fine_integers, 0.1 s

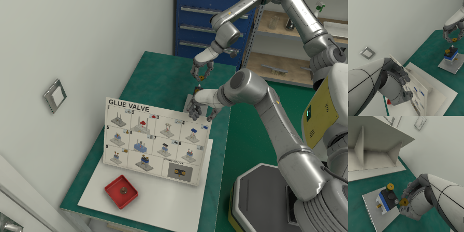R 603 -181 186, -1 -1 -100, 89 46 -1, 17, tips 16 33 134, 26 66 135, 7 65 135, -12 47 60. L 551 171 317, 0 1 -100, -95 30 0, 24, tips 15 -30 134, 25 -71 135, 6 -71 135, -11 -72 131. Base. Camera 537 730 963, 14 -63 -77, -97 -23 2
60313,-18063,18559,-16245,-26863,205,1656,1564,3283,13408,2614,6590,13498,678,6529,13517,-1152,4679,5999,55093,17070,31691,-18497,25330,56,2434,1528,-3049,13385,2506,-7085,13511,631,-7121,13486,-1122,-7210,13127,0,0,0

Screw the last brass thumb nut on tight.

60667,-16586,17669,-15780,-27156,31,205,1735,4814,12931,2447,5757,13215,649,5788,13223,-1155,4687,6002,55092,17109,31730,-18501,25338,29,2406,1557,-3039,13389,2504,-7120,13513,628,-7125,13483,-1119,-7157,13123,4,2,1
